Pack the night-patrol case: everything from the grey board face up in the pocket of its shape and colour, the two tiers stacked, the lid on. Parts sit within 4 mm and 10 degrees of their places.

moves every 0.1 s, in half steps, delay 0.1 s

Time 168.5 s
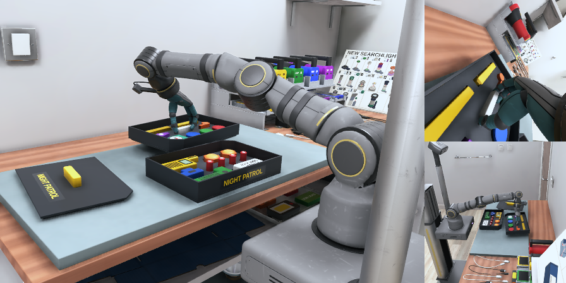C517 R483572516514598489566499575048t514509605i519577605m503561604e527531457

R502474500
R502460498
R502450500m500501501
R502444498500498500500e459528464
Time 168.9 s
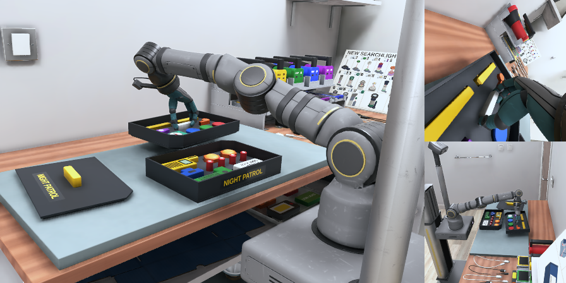C517 R483568517514598489566499575048t514509605i519577605m503561604e526533457

R504446496500494500500e495494488
R507448489500490500500e535454513
R509456487500480500500e575422533
R512468479500466500500e591412530
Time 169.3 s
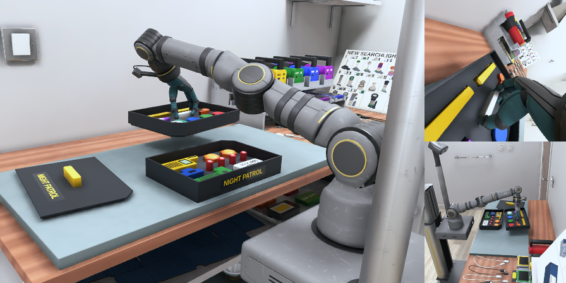C517 R483560516514598489563500578048t514509605i519577605m503561605e524532455

R513484471500454500500
R517492462500444500500
R518494458500440500500
R520496456500436500500
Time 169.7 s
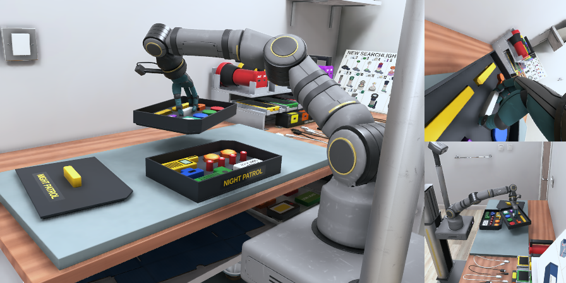C517 R485557511516599494539499592048t514509605i519577605m503561605e541517459

R520496456498436500500e591442486
R520496456498436500500e589452482
R518496456498436500500e584460478
R518494458500436500500e580464473
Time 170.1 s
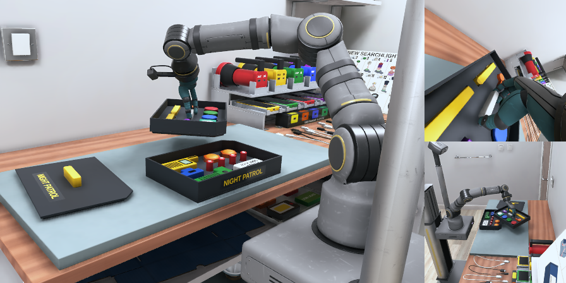C517 R489558504517599500501499600048t514509605i519577605m503561605e557506457

R518494458500436500500e580470473
R520494458500436500500e578478477
R520494458500436500500t501531493
R520494460500436500500
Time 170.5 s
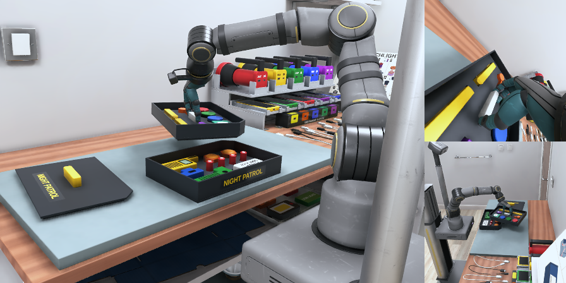C517 R492558497516598507463499593048t514509605i519577605m503561605e571501453

R520494460500436500500
R520494460498436500500
R518494460498436500500e578542521
R518494460498436500500e575552527
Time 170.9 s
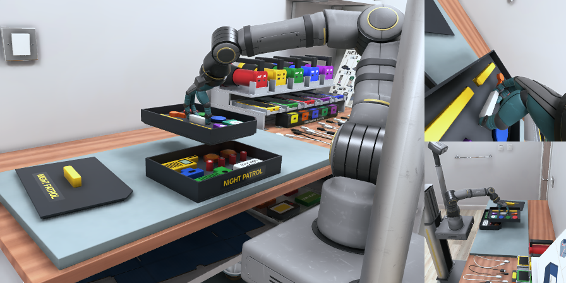C517 R495558490512598513430499572048t513509605i519577605m503561605e585502452

R518494460500436500500e569560530
R520494460500436500500e563562528
R520494460500436500500
R518494460500436500500
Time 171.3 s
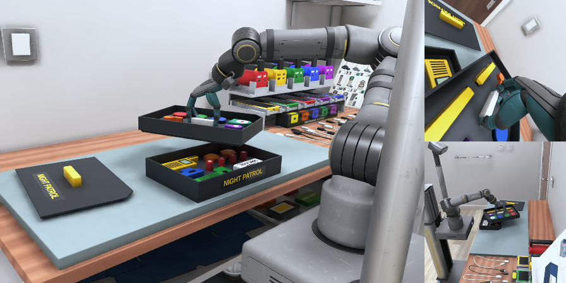C517 R498557483506598516408499540048t513509605i519577605m503561605e597511456

R518496460500436500500
R518496460500436500500
R521496462498436500500
R521496462498434500500
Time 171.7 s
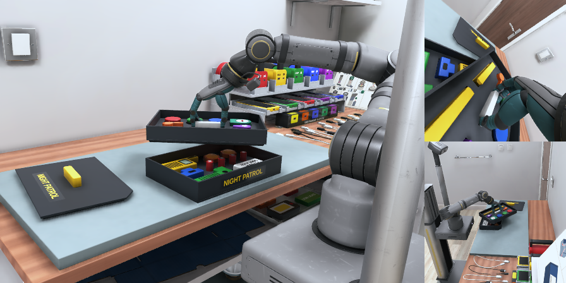C517 R502557476500598518400499503048t513509605i519577605m503561605e604523461

R518496460500434500500
R518496460500434500500
R518496460500436500500e488556527
R519496464500440500500
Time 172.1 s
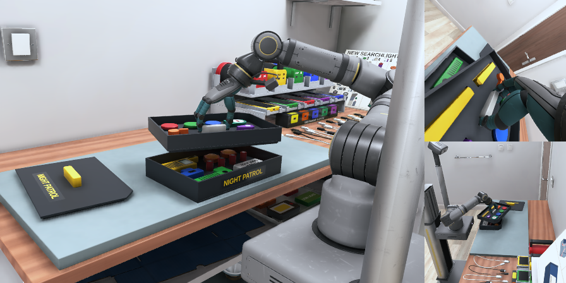C517 R505558469493598516407499464048t513509605i519577605m503561605e606534465

R515502469500446500500
R512516477500460500500
R507528483500474500500
R503532492
